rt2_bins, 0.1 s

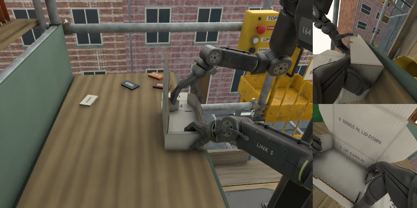R 399 -216 77, -5 26 -97, 100 -6 -7, 81, tips 13 -16 100, 17 92 102, 5 94 103, -12 91 101, -24 87 86. L 425 -16 40, 52 -6 -85, 3 100 -6, 5, tips 12 -28 104, 18 -45 104, 4 -46 104, -10 -47 101, -23 -48 91. Base. Camera 605 507 559, -10 -83 -56, -99 11 1

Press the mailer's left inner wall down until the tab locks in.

0 128 128 128 128 128 128 0 128 128 128 128 128 128 128 128 128 128 128 128 128 128 128 128 128 126 128 128 128 255 128 130 129 128 127 129 128 128 128 128 127 129 128 128 128 128 128 128
